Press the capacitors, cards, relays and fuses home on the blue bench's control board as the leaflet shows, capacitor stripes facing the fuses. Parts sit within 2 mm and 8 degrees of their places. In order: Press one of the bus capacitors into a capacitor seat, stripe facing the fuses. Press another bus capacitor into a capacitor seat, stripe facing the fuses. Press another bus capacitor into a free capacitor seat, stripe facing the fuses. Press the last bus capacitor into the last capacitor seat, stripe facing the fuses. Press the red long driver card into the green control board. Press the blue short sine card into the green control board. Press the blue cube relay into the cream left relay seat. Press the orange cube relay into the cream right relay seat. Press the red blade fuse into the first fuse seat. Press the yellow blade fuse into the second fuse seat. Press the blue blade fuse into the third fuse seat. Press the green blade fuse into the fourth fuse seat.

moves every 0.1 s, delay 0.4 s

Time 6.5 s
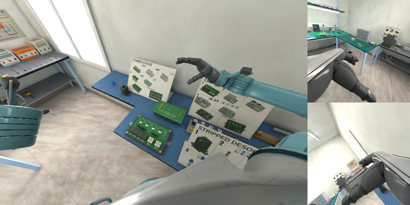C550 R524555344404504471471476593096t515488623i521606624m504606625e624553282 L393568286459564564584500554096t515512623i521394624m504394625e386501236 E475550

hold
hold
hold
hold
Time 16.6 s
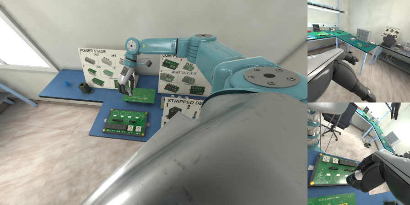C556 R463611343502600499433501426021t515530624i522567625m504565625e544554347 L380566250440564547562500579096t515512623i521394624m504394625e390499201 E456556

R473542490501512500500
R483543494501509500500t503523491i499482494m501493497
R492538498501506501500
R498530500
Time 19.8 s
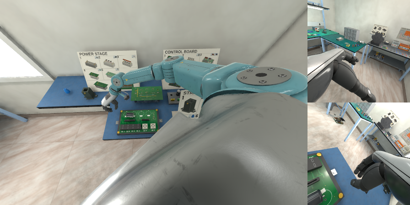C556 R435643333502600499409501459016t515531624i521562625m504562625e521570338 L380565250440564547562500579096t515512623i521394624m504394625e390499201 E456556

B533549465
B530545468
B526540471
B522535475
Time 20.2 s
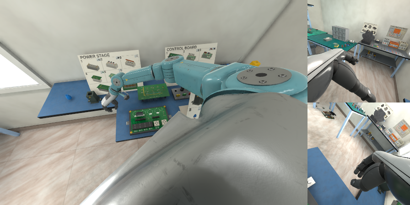C556 R435643333502600499409501459016t515531624i521562625m504562625e522570338 L381566250440564547562500579096t515512623i521394624m504394625e391499201 E456556

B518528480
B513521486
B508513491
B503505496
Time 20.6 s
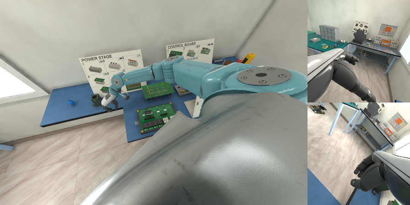C556 R435643333502600499409501459016t515531624i521562625m504562625e522570338 L381566250440564547562500579096t515512623i521394624m504394625e391499201 E456556

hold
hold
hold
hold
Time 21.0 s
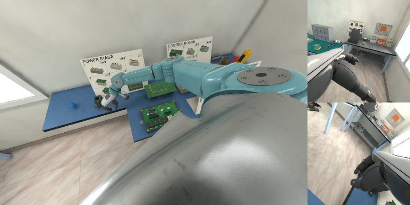C556 R435643333502600499409501459016t515531624i521562625m504562625e522570338 L381566250440564547562500579096t515512623i521394624m504394625e391499201 E456556

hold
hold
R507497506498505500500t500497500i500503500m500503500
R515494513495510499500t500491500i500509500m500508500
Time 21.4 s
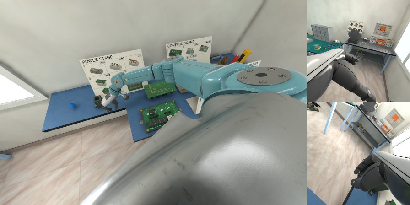C556 R435643333502600499409501459016t515531624i521562625m504562625e521570338 L380565250440564547562500579096t515512623i521394624m504394625e390499201 E456556

R527494521491512499500t500487500i500513500m500512500
R536495526488512499500
R543496525485515500500
R546497519484520502500
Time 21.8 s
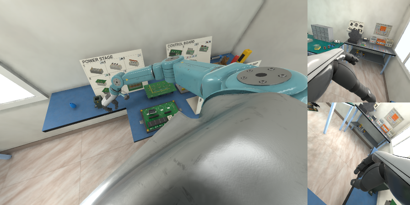C556 R436642334502600498408501461017t515531624i521563625m504563625e523569338 L380566250440564547562500579096t515512623i521394624m504394625e390499201 E456556

R544499511485523503500
R540500504486524503500
R536500499486524504500
R535501496487525505500
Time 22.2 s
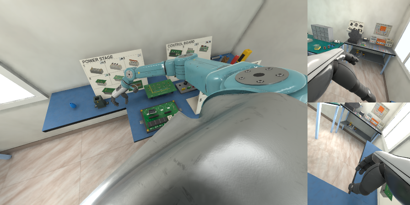C556 R451640343501598481402497480041t515519624i521575625m504575625e538569341 L380566250440564548562500579096t515512623i521394624m504394625e390499201 E456556

R533502493488525506500
R532502492488525507500
R530502492489523507500
R527502492490521507500
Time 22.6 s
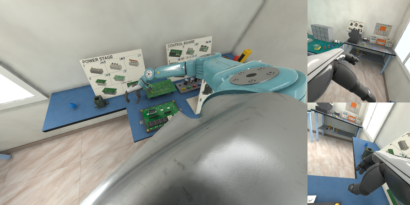C556 R468639345485592463402491517042t515518624i521576625m504575625e560568340 L380566250440564548562500579096t515512623i521394624m504394625e390499201 E456556

R524503493491519506500
R523503494492516505500
R522503494493515505500
R523503495492516506500
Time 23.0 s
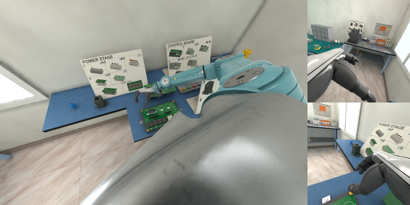C556 R481639341462582457416488553042t515518624i521576625m504575625e578565334 L380565250440564548562500579096t515512623i521394624m504394625e390499201 E456556

R527504497491517507500
R532504498491518507500e525516450
R536505501491519508500e521514448
R539507505491520508500e516513448
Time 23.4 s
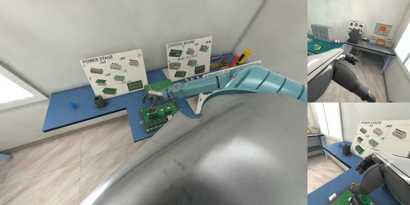C556 R490640339444573460434490574042t515518624i521576625m504575625e590569322 L380566250440564548562500579096t515512623i521394624m504394625e390499201 E456556

R533509505492518506500e509513454
R521510503495514504500e502513465
R509507501498509502500
hold
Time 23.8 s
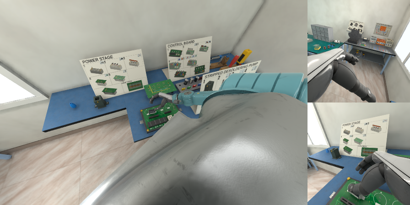C556 R503641339428561468457495590042t515518624i521576625m504575625e601576302 L380566250440564548562500579096t515512623i521394624m504394625e390499201 E456556

hold
R491503498
R484505496500501500500
R481505495
